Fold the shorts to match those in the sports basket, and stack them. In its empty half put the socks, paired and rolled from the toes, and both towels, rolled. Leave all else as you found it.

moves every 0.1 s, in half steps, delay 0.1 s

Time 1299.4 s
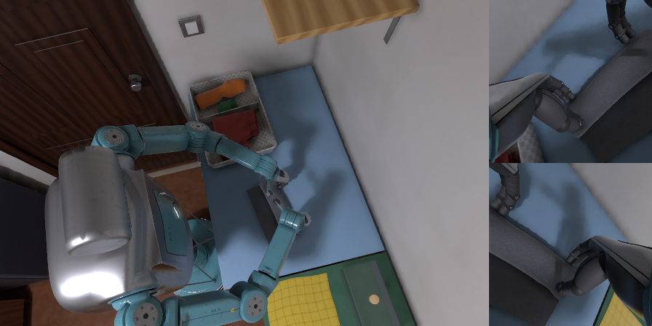C568 R527798300465593488588537529050t515515624i521579625m504580626e486735235 L510798341465593489412463470050t515485625i521420626m504420626e439737371

R500530500 L498528499
R500522500 L498522499
R500512500 L500514500
hold
hold
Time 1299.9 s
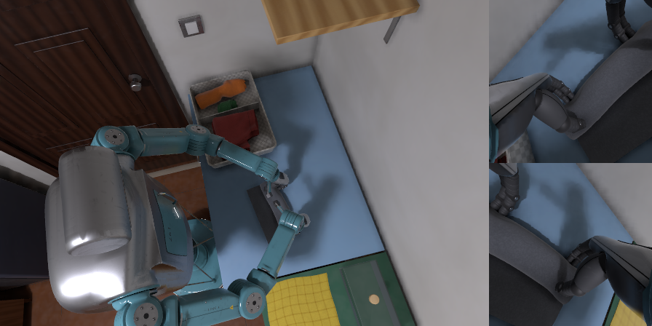C568 R527804300465593488588537529050t515515624i521579625m504579626e485736237 L510804341464593488412463471050t515485625i521421626m504420626e439739369

hold
R500502500
L500502500
R498504499
R498504499 L498504499
hold
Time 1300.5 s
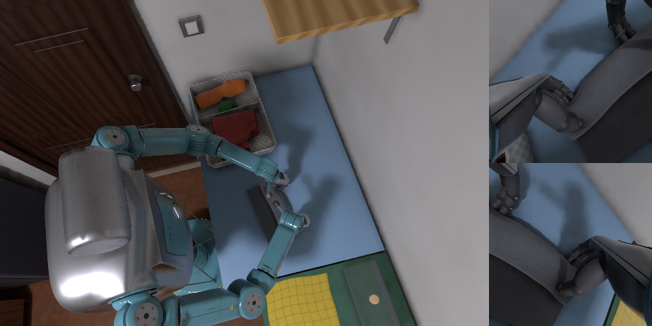C568 R527804300465593488588537529049t515515624i521579625m504579626e485737237 L510804341465593489412463471050t515485625i521421626m504420626e439739369

hold
R500502500t500502500i500499500m500498500 Lt500497500i500501500m500502500
R498502499t500506500i500495500m500494500 L498502499t500493500i500505500m500506500
R496502499 L496502499
R496502499t500505500i500495500m500494500 L496502499t500494500i500506500m500506500
R496502499t500504500i500495500m500494500 L496502499t500495500i500506500m500506500
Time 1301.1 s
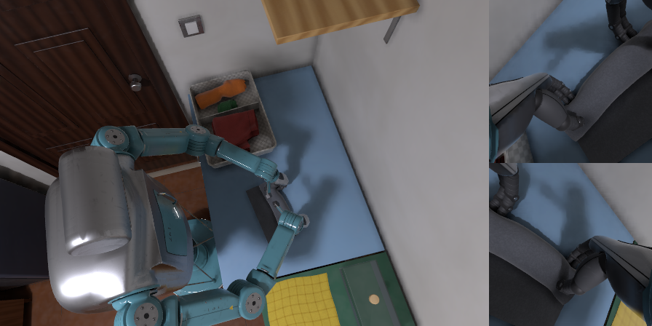C568 R526805300465593488588537529040t515519624i521575625m504574626e484737237 L509805341465593489412463471039t515479625i521425626m504426626e439739369

R496502499t500504500i500495500m500494500 L496502499t500495500i500506500m500506500
R496502499t500504500i500495500m500494500 L496502501t500495500i500506500m500506500
R496502499t500505500i500495500m500494500 L496502501t500494499i500507499m500506499
R497502497t500505500i500495500m500494500 L496502499t500493499i500507499m500506499
R497502497t500505500i500495500m500494500 L496504499i500506499m500506499
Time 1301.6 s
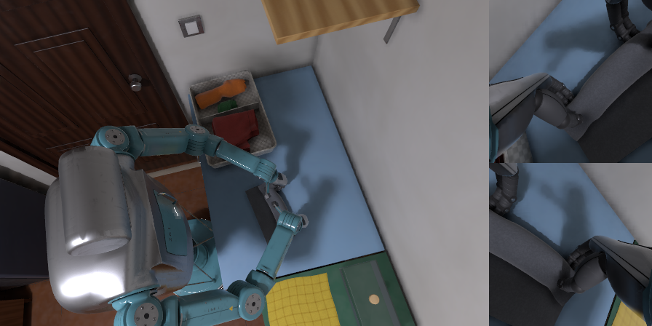C568 R526805300465593488588537529028t515524625i521568626m505565626e484738236 L508805341465593489412463470026t516474625i521433625m504434625e438740369

R497502497t500506500i500494500m500494500 L494504498i500505500m500505500
R496502499t500506500i500495500m499494500 Lt499494500i500504500m500505500
R496502499t500507500i500494500m499494500 L496502499t499499500i500505500m500505500
R496502499t500508499i500494500m500493499 L496502499i500506500m500506500
R496504499t500504499i500494500m500493499 L496502499i500506500m500506500
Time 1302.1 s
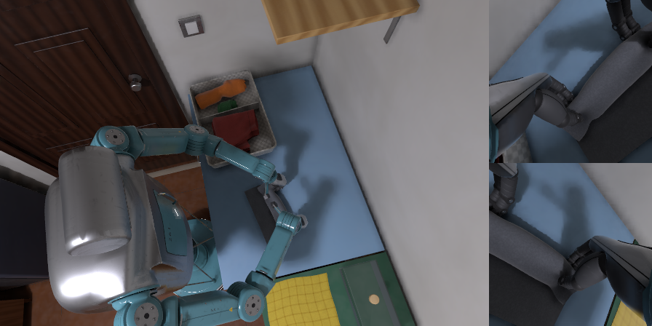C568 R525805300465593488588537529017t516527626i521561626m504557626e484738235 L507805340465593489412463471021t515475625i521438626m504440626e437740370

R494504498i500493499m500493499 L496502499i500507499m500506499
Ri500492499m500494499 L496502499i500508499m500507499
R497502497i500492499m500493499 L496502499i500508499m500507499
R497502497i500493499m500498499 L496502499t500495499m500506499
Rt500506499i500492498 Li500507499m500507499
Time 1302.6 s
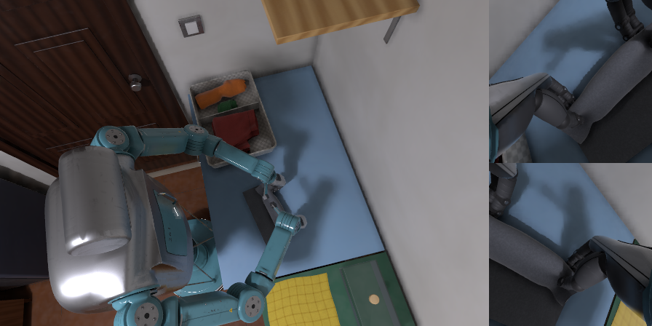C568 R524805299465593488588537529014t515524626i521555626m504552626e484738235 L507805340465593488412463470018t515478626i521445626m504446626e437741370

R496504499t500508499m501497499 Li500507499m500507499
Rt501518495i499490496m501493497 Li500507498
Rt502528492i498485494m501490496 Lt500484497i499507497m500504498
R500502500t503533488i497482491m501489494 Lt501473494i498512495m501507496
Lt502463488i498516492m501509494
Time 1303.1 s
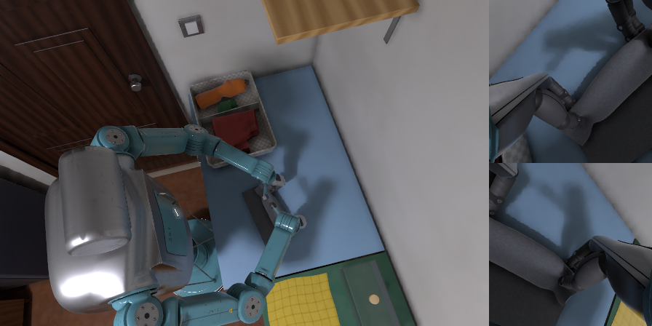C568 R524805299465593488588537529009t515527625i522551626m504551626e484738234 L506806340465593488412463471014t515479626i521451625m504450626e437741370

Lt503463488i498516492m501510495
hold
hold
Rt502530489m499489494 Li498518492m500510495
Li498519491
R500502500501500498500 L501502503501500498500t502466488
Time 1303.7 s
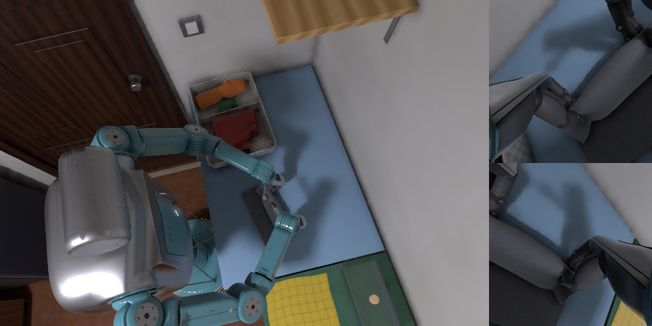C568 R524805299465593488588537529008t516528625i523550625m506551626e484738234 L506805340464593489412463471010t516475625i521450626m504451626e437741370

R502500501502500492500t502531489i496483492 L503500503502500492500t502464488i497519491m502511495
R504498499505500485500 L507496504505498485500
R508496501507500477500m501488494 L511494506508498475500
R512494502510500470500i498482492 L513492506510500470500
R510494501510500468500 L513492506511500466500
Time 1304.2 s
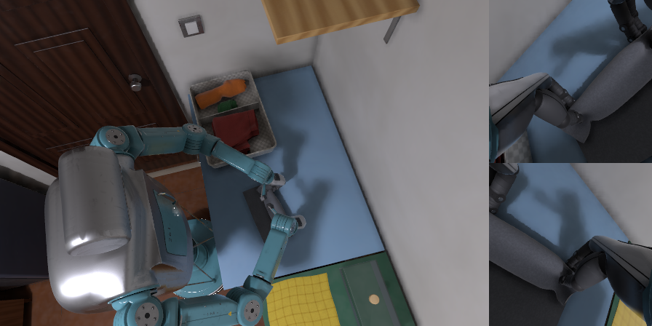C568 R525804300477597492592525531007t515529625i521551625m505552626e482741229 L508805340477597492408475469009t516475626i521451625m506451626e433743373

R510492501511498466500t503530489 L513492506511500466500
R510492501511498466500 L513492506509500465500
R510492501511500466500i498481491 L513492506509500465500
R510494501511500466500 L513492506511500466500
R510494501511500466500 L511494506510500468500
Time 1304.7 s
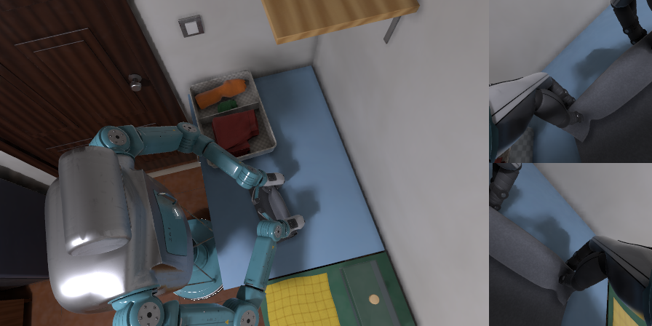C568 R528803300503600501595497532007t515529625i521551626m507552627e479744223 L512802342504600501405504468008t516474625i522450626m506450627e427746375

R510492501511500466500e483514482 L511494506510500468500t502466488
R508494501511500466500m498486493 L509494505511500466500
R506494500511500466500 L507494504511500466500e478514497
R504496499511500466500 L507494504511500466500e480512496
R504496499511500466500 L505496504511500466500e480516491
